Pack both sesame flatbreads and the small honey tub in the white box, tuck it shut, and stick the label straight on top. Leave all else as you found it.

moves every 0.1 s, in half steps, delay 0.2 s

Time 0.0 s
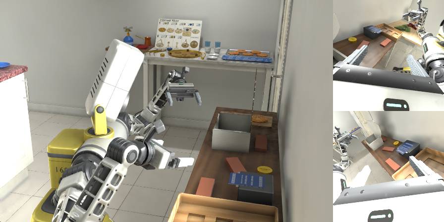C520 R507627504562534571572512431110e437662433 L520634630517524404402496482110e470680683

hold
R500496500 L500496500
R500488500e500488500 L500488500e500488500
R500476500e502478499 L500476500e500476500
R500466500e500466500 L500466500e500466500
R500456500e496452499 L500456500e501458502
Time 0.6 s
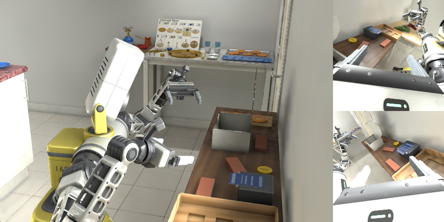C520 R507625504562534571571512431110e437660433 L520631630517524404402496482110e470678684

R500452500e494448500 L500454500e501454502
R500456500e498454499 L500456500e500456500
R500458500e500456500 L500456500e500456500
R500458500e500458500 L500458500e500458500
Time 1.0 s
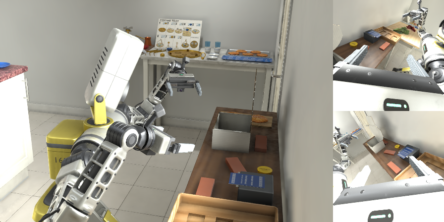C520 R507614504562534571571512431110e436648432 L520620630517524404402496482110e470667684

R500458500e500458500 L500460500e500460500
R500458500e500460500 L500460500e500460500
R500458500e500460500 L500458500e500458500
R500460500e502460499 L500458500e500458500
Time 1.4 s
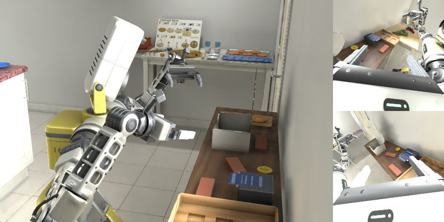C520 R507606504562534571572512431110e436640432 L520612630517524404402496482110e470659684

R500462500e500462500 L500460500e500460500
R500462500e500462500 L500462500e500462500
R500462500e502464499 L500464500e500464500
R500464500e502466499 L500466500e500466500
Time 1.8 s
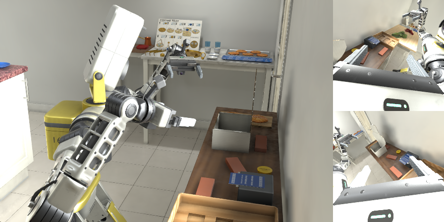C520 R507596504562534571572512431110e436629432 L520602630517524404402496482110e470648684

R500466500e500464500 L500464500e500464500
R500466500e500464500 L500464500e500464500
R500466500e500464500 L500464500e500466500
R500470500e502472501 L500470500e499470498
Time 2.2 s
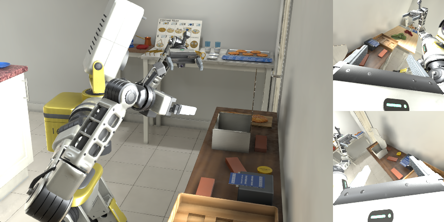C520 R507589504562534571571512431110e436623432 L520595630517524404402496482110e470642684

R500480500e509486502 L500480500e498480494
R500492500e507498502
Re502500501
hold
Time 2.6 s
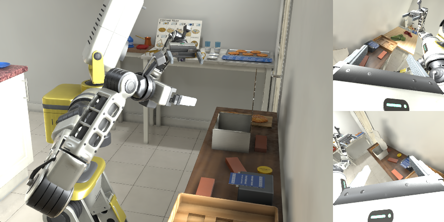C520 R507583504562534571572512431110e437618433 L520589630517524404402496482110e470636684

hold
hold
B500500501
B500500505
B500500511
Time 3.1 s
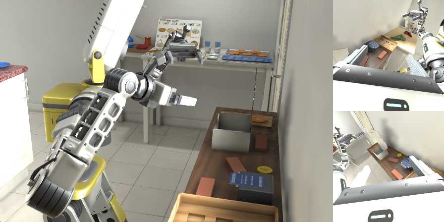C520 R507583504562534571572512431110e437618433 L520590630517524404402496482110e470636683

B500500518
B500500524
R501500502 B500500529
B500500534
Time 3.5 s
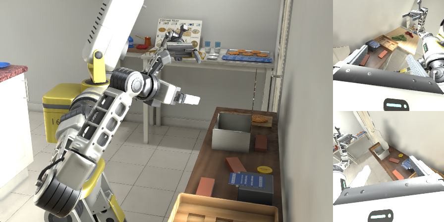C520 R510583508558534574575512435110e444618433 L516589634522524405403496477110e464636685

B500500539
L499500502 B500500545
B500500550
B500500554
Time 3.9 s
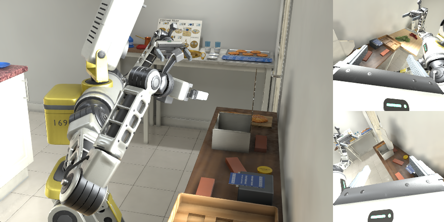C520 R516583517550534579581512443110e455618435 L509589642531524408406496467110e453636687

B500500559
B500500563
R501498502 B500500566
B500500570
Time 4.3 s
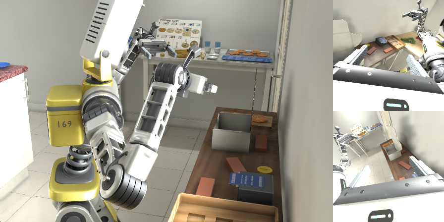C520 R523583532536534587590512458110e476617440 L493589655547524415413496451110e432636689

R500500500 B500500573
B500500576
B500500578
B500500580
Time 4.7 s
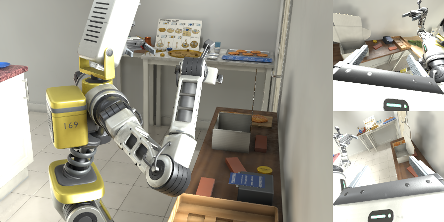C520 R528583556513534593598512482110e508617457 L469590667567524429428496431110e398636684

B500500581
B500500582
B500500583
B500500584
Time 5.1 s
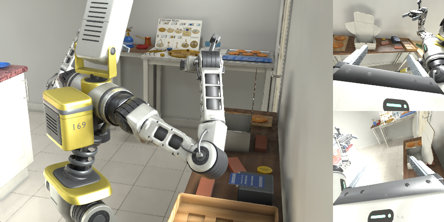C520 R527583577492534594599512504110e527617473 L445590673580524446445496417110e376636676

B500500583
B500500582
B500500581
B500500580
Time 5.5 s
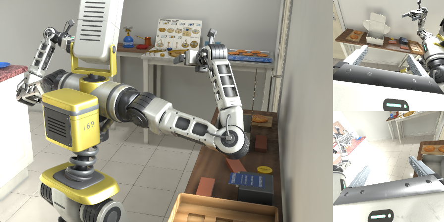C520 R520583601468534589595512529110e547617501 L416589673592524468468496405110e348636658

B500500578
B500500576
B500500573
B500500570
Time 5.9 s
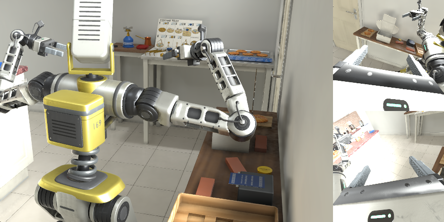C520 R506583624445534576583512554110e560617538 L387589664597524494495496400110e324636628

B500500567
B500500563
B500500559
B500500555
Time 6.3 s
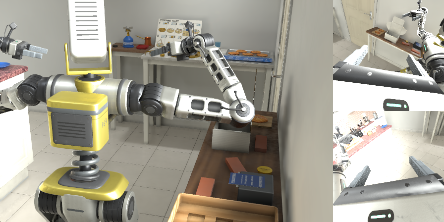C520 R494583637432534565572512569110e563617560 L369589654596524513514496401110e315636610

B500500550
B500500545
B500500540
R502500499 B500500534
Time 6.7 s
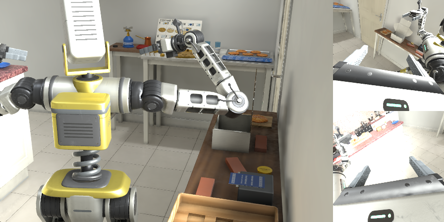C520 R479583647421534552558512580110e560617586 L354589641592524530532496405110e308636584

B500500529
B500500523
L502500501 B500500517
B500500512
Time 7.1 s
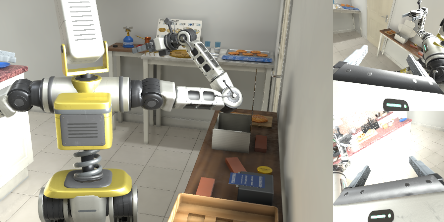C520 R472583651417534544551512585110e558617598 L347589634589524538540496409110e306636573

R502500499
B503500501
B511500500
B521500500
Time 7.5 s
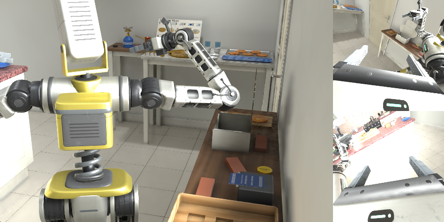C520 R470583651416534542549512586110e557618602 L345589632588524540542496409110e306636571

B532500500
B542500500
B549500501
B555500501
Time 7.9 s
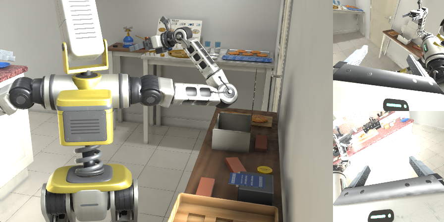C520 R469583662416534543549512586110e556618610 L344589643588524540542496409110e305636579

B560500500
B564500500
B566500500
B565500500
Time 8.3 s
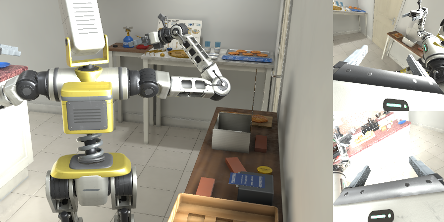C520 R466583687416534542549512587110e553618634 L341589668588524540542496409110e302636603

B562500500
B558500500
B553500500
B547500500
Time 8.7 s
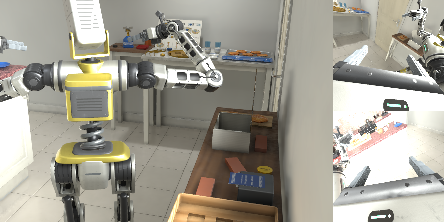C520 R462583716416534542549512587110e549618663 L337590697588524540542496409110e298636631

B539500500
B529500500
B518500500
B508500500
